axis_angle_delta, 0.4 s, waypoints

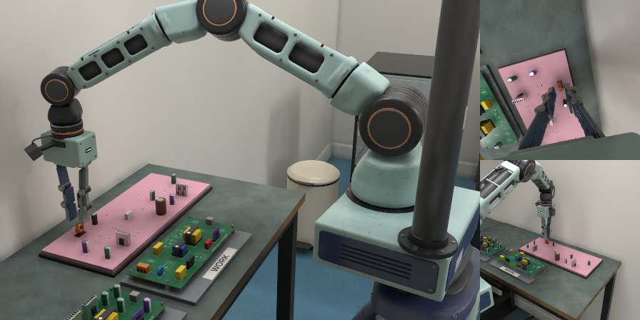R 632 210 57, 1 0 -100, 99 14 1, 23. Base. Camera -236 931 630, 49 -78 -39, -85 -53 0

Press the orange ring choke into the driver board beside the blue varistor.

position: 0.2 0.0 -3.0; rotation: 0.44 -0.90 0.01 0.1
